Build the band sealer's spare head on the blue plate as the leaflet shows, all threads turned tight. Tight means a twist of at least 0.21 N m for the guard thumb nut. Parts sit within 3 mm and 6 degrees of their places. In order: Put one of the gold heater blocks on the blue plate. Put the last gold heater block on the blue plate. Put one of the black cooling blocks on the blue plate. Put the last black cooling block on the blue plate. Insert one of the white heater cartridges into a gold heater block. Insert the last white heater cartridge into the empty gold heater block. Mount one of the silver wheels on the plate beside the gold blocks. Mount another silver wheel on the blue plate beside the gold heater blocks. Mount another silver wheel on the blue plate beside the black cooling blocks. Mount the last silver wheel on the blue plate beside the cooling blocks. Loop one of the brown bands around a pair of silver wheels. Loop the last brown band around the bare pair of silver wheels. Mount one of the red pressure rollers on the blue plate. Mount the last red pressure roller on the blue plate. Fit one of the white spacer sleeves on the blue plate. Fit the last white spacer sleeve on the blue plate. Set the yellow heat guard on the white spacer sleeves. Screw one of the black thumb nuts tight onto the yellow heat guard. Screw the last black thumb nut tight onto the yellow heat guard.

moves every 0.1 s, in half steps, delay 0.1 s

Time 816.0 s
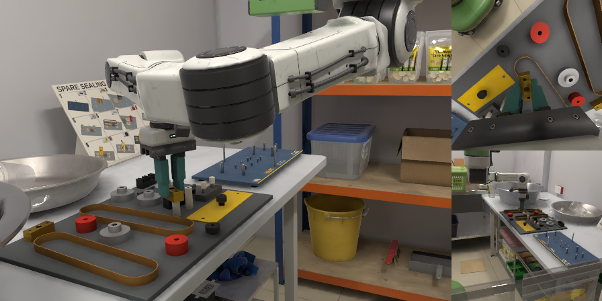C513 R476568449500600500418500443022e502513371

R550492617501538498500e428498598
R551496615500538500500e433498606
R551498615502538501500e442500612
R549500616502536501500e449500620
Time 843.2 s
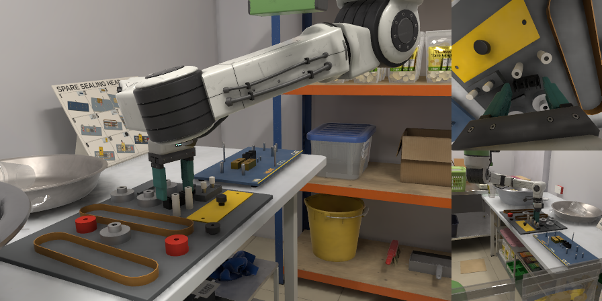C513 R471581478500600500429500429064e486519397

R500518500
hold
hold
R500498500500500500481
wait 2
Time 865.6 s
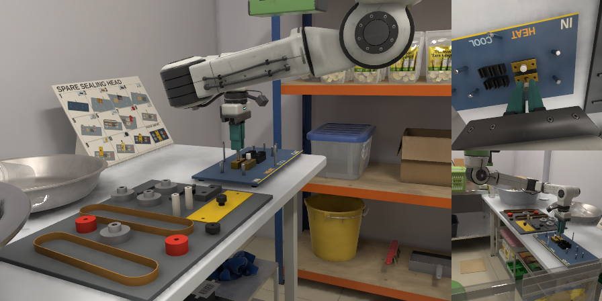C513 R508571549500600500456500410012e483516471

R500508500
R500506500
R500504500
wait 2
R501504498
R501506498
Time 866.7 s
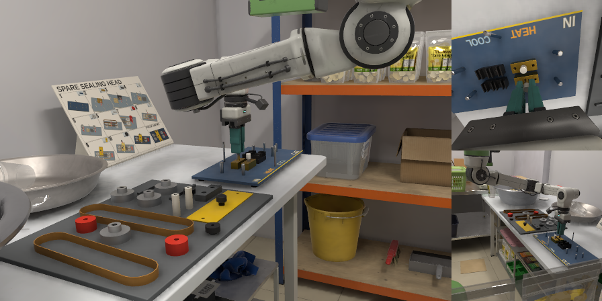C513 R508573550500600500456500410012e483518471

R501518498
R500518500
R500520500
R500520500
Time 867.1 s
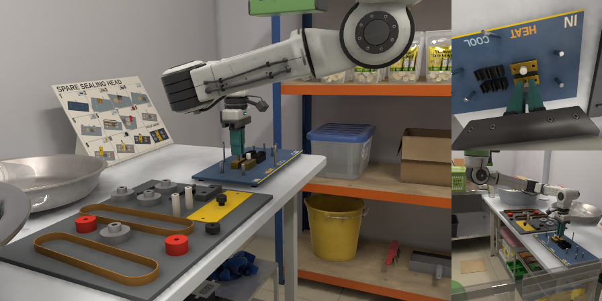C513 R508575550500600500456500410012e484519471

R501520498
R501520498
R501518498
hold
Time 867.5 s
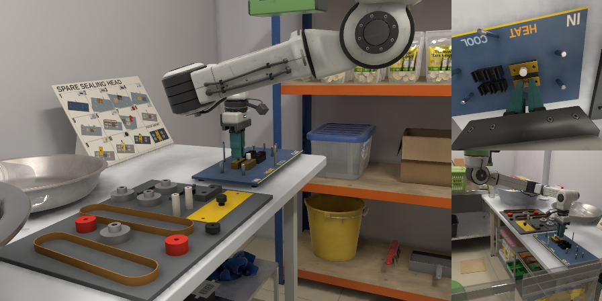C513 R508577550500600500456500410012e484520471

hold
hold
R501508498
R501502498500502500510e498494499
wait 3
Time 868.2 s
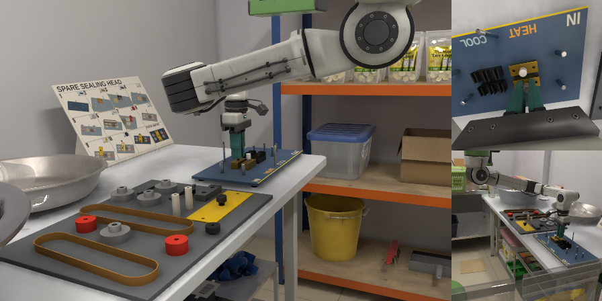C513 R508577550500600500455500411012e484519471

hold
R500500500
hold
R500498500
hold
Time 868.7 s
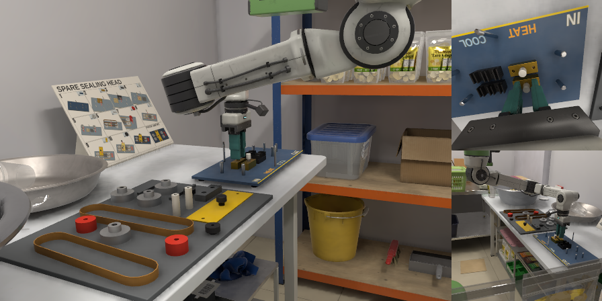C513 R508577549500600500455500411022e484519471

hold
hold
R499480497
R491462492
R466464468
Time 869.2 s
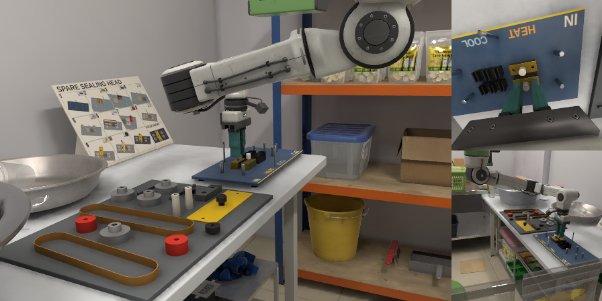C513 R508574549500600500455500411022e483519471

R444474444
R425482425e471488414
R418488417500500500514e473488404
R414492416e480494403
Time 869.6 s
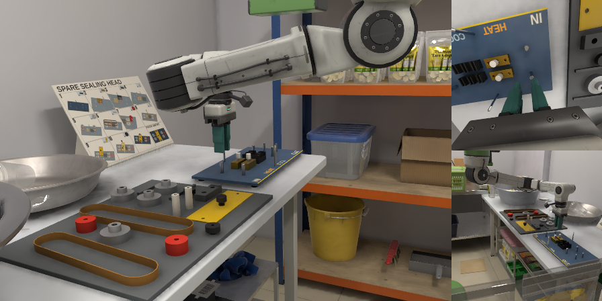C513 R495569536500600500455500411022e479516458

R414492416e487494408
R415492414e492488412
R417494415
R421498421
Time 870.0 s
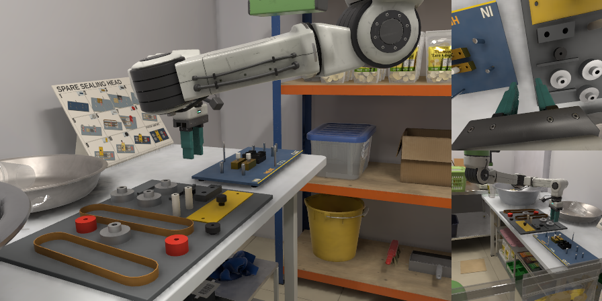C513 R477568517500600500455500411036e476514437

R427502430
R447512450
R469518470
R487514486
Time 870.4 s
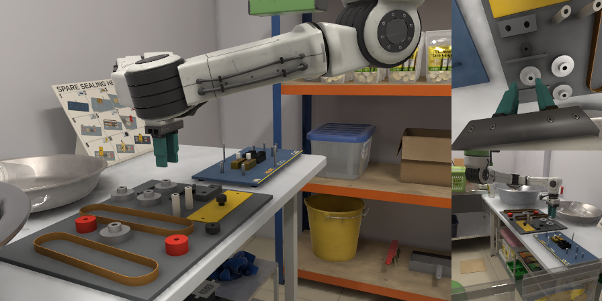C513 R463569504500600500455500411036e477515423

Re499494497
hold
hold
hold
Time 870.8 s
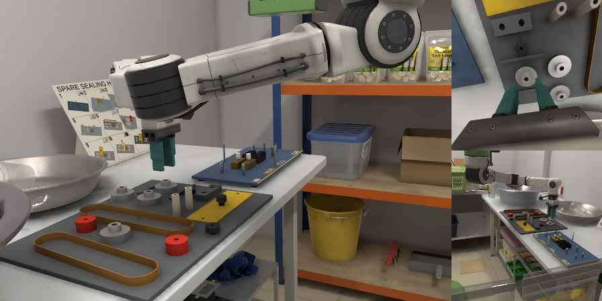C513 R462570503500600500455500411036e477515422

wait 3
R500512500
R500526500
R502536501
R502536501
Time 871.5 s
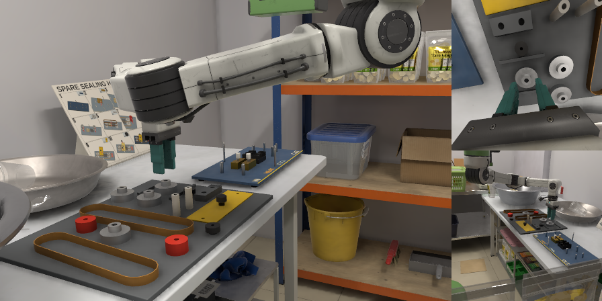C513 R462573503500600500455500411036e477516422

R500532500
R500524500
R500514500
hold
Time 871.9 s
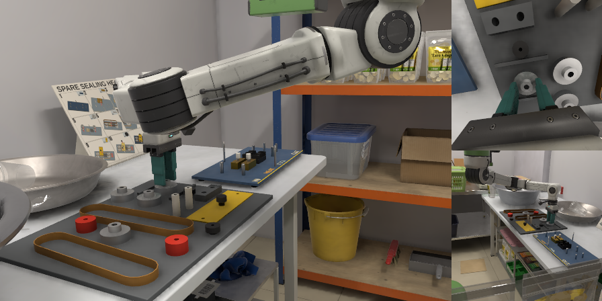C513 R462580503500600500455500411036e478520422

hold
R500498500500500500477
hold
hold
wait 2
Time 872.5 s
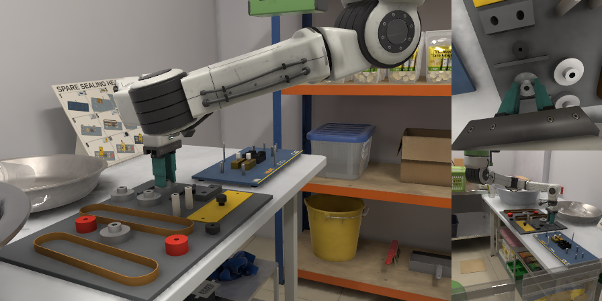C513 R462581503500600500455500411027e478521422

hold
hold
hold
R508484506
R518468514
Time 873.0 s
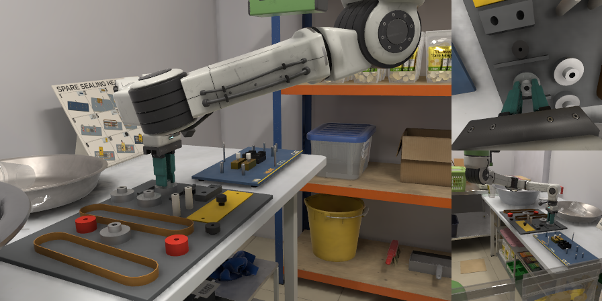C513 R462580503500600500455500411023e478521422

R540462534e491478531
R559464555e491480548
R571462567e492486564
R577462569e496490572
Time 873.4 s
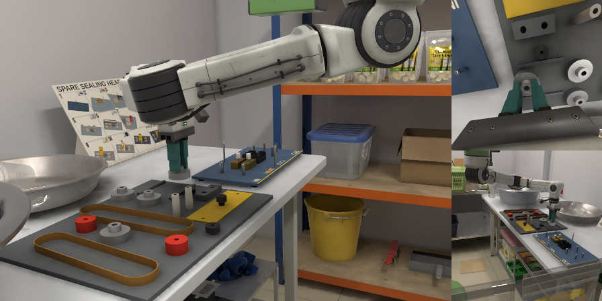C513 R472573512500600500455500411023e477517428

R581466571e498484577
R581470571e502486581
R575480569e507492577
R564492560e510498569
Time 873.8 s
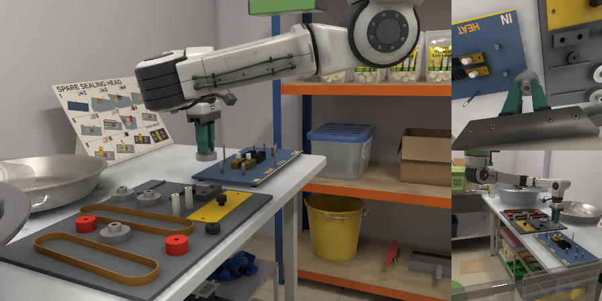C513 R489566528500600500455500411023e476514444

R541512537e509506545
R519524517
R507518505
R502506501
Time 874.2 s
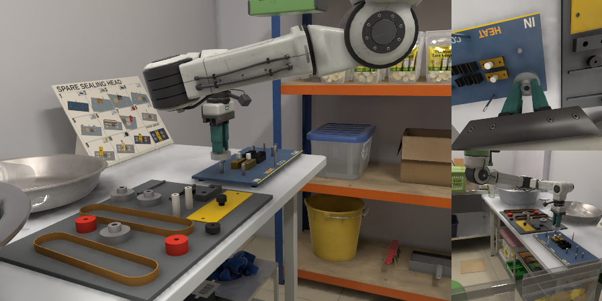C513 R497569535500600500455500411023e478515455

hold
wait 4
R500500500
R500502500
R500506500
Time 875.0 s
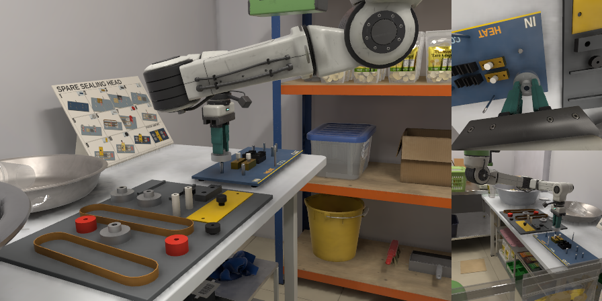C513 R497569535500600500455500411023e478516455

R500508500
R500510500
R500510500
R500510500
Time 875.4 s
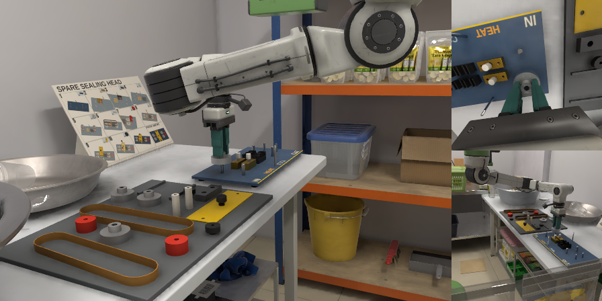C513 R497572535500600500455500411023e478517455

R500510500
R500510500
R500510500
R500508500
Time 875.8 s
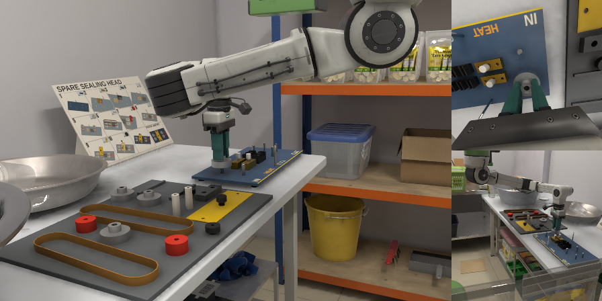C513 R497574535500600500455500411023e478518455

R500508500
R500510500
R500510500
R501510498
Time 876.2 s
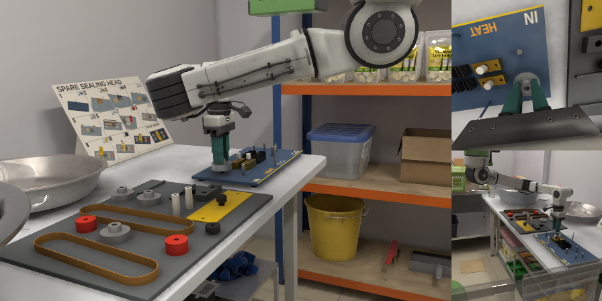C513 R497576535500600500455500411023e479520455

R501510498
R500510500
R500510500
R500506500
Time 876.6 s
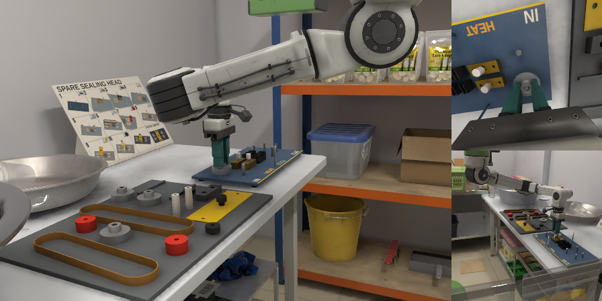C513 R497579535500600500455500411023e479521454

hold
R500502500
hold
hold
R500498500
hold
hold
hold
R500500500500500500510
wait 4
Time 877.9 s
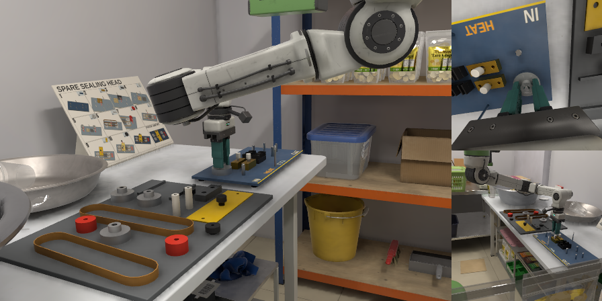C513 R497579535500600500455500411030e479522454

hold
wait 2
R498480495
R489462485
R467458460
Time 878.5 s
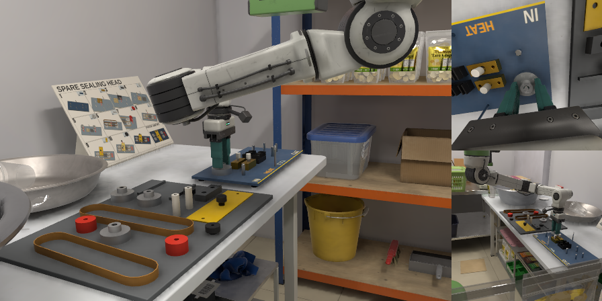C513 R496578535500600500455500411033e479521454

R447466434500500500503e485480428
R433474417e486480409
R428480409e493486404
R426486408e499490404
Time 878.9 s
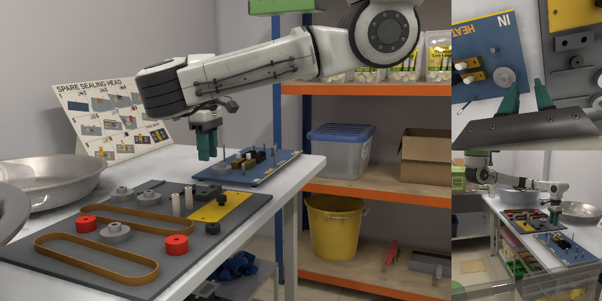C513 R486570522500600500455500411033e476517440

R426488408e505490406
R425492405e510492411
R425494405e514492417
R430498414e516494426
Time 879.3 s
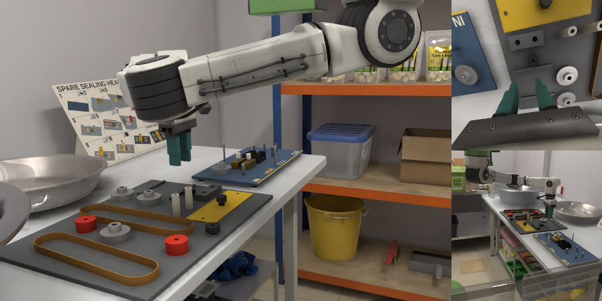C513 R470568501500600500455500411036e477515419

R437504423e516498442
R454514444e513502460
R474518465
R487512484
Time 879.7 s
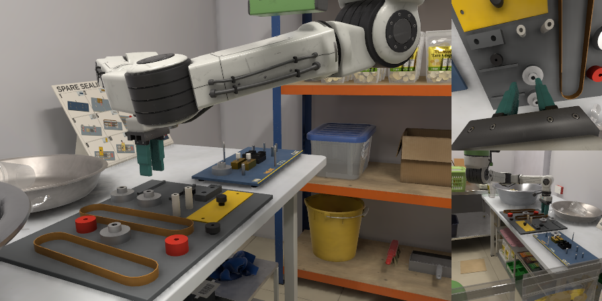C513 R457569485500600500455500411036e481514406

hold
hold
hold
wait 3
R500512500
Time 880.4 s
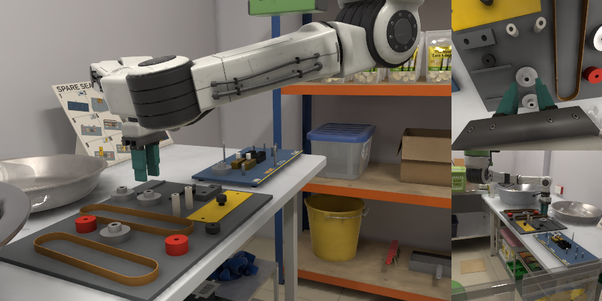C513 R456571483500600500455500411036e481515404

R500526500
R500534500
R500534500
R500532500
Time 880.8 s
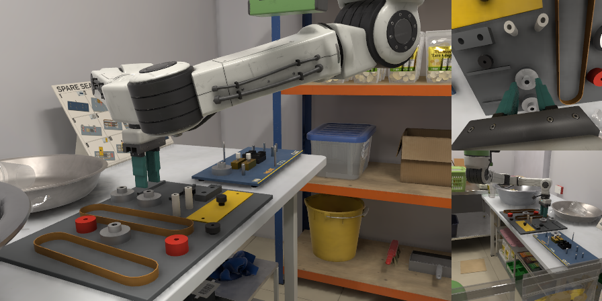C513 R455575483500600500455500411036e482518405

R500526500
R500514500
hold
hold
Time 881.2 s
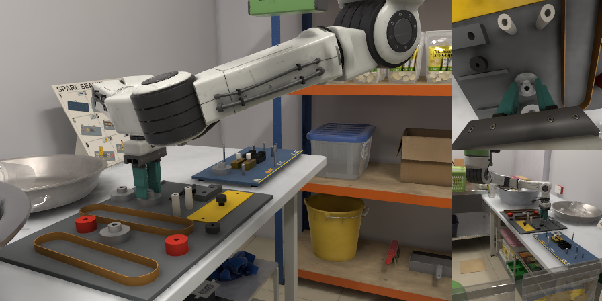C513 R455581483500600500455500411036e483521405

R500498500500500500477
hold
hold
hold
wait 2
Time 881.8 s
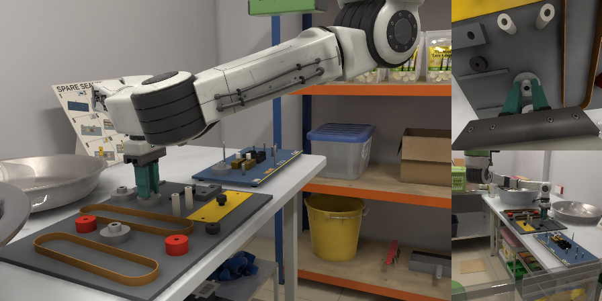C513 R455581483500600500455500411023e483521405

hold
hold
R507484505
R518468514e493482506
R542464533e488478519
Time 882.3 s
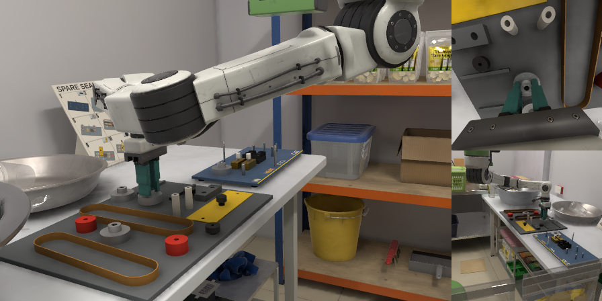C513 R456578484500600500455500411023e483521405

R564470549
R578474561
R585476566
R589478568e485498565
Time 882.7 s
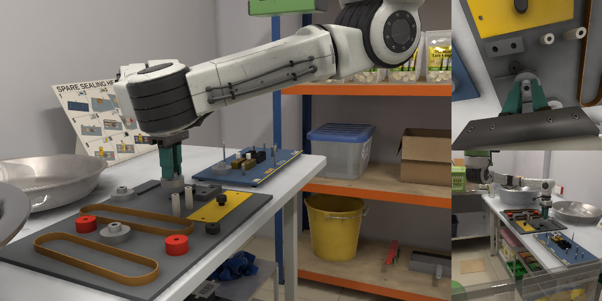C513 R470572495499600500455500411023e480518411

R589478568e486494570
R589478568e489496578
R589480568e493498584
R588482570e497498590
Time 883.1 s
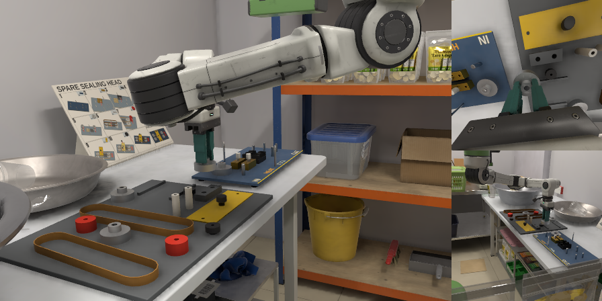C513 R489568510499600500455500411023e477517427

R586484569e502500592
R580490562e506500587
R569498553e509500576
R544514534
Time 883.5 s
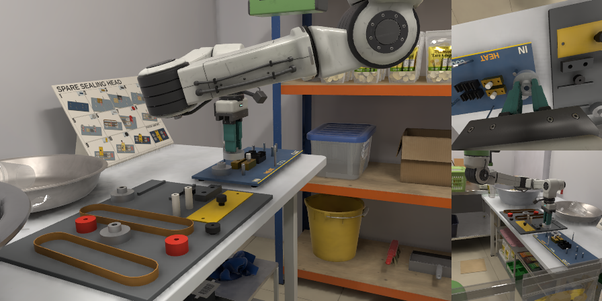C513 R507565524500600500455500411023e477517446

R520526515
R505520504
hold
hold
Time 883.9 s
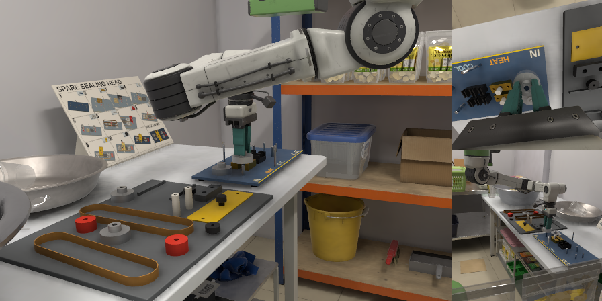C513 R511569528500600500455500411023e478519453

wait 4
R501500498
R503502499
R502506501
R500508500
R500510500
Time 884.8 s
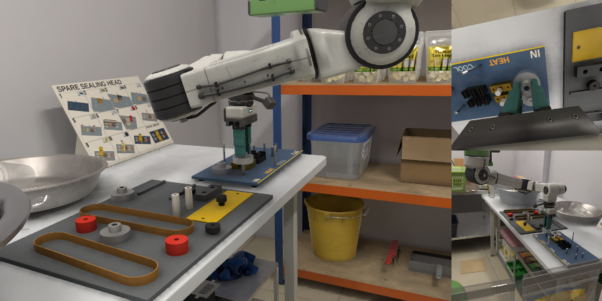C513 R512570528500600500455500411023e478520453

R500510500
R500510500
R500508500
R500510500
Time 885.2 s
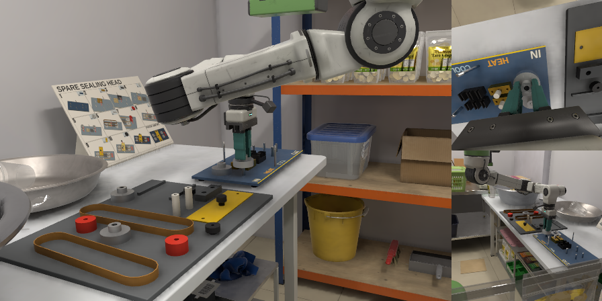C513 R512572528500600500455500411023e479521452

R500510500
R500510500
R500508500
R501508498
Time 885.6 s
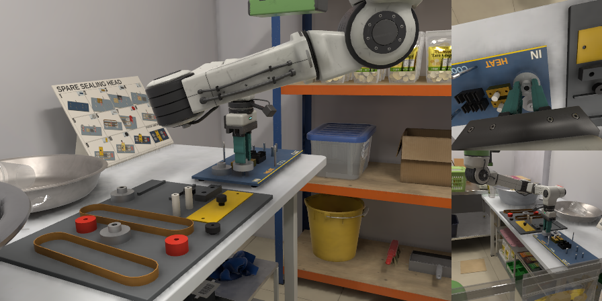C513 R511575528500600500455500411023e479523452

R501510498
R500510500
R500510500
R500510500
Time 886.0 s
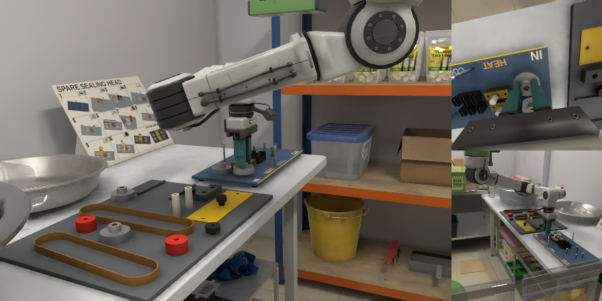C513 R512577528500600500455500411023e479524452

R500510500
R500506500
hold
hold
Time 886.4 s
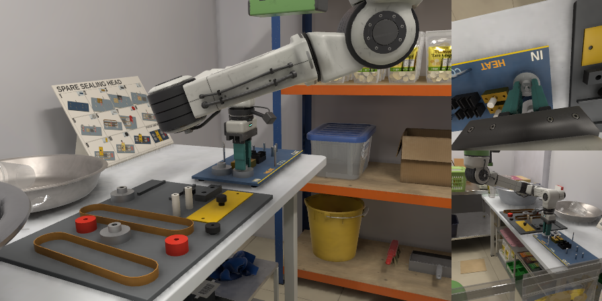C513 R511579528500600500455500411022e480525452

R500502500500500500510
hold
hold
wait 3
R502498501
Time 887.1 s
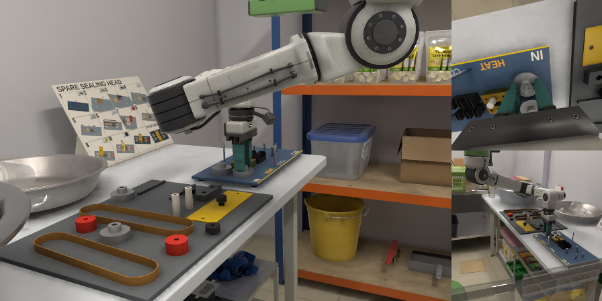C513 R511580528500600500455500411033e480525452

hold
hold
hold
R497478492e492480492
R488460482
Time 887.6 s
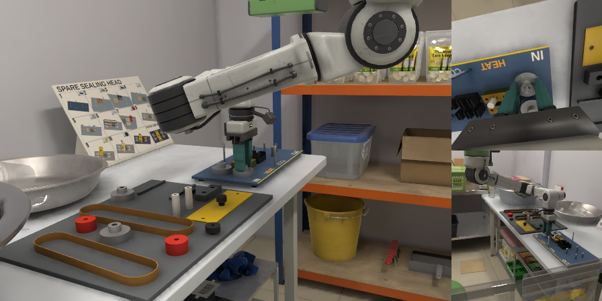C513 R512579528500600500455500411033e480525452

R466460453
R447470425500500500504
R433478407
R430484399e499486378
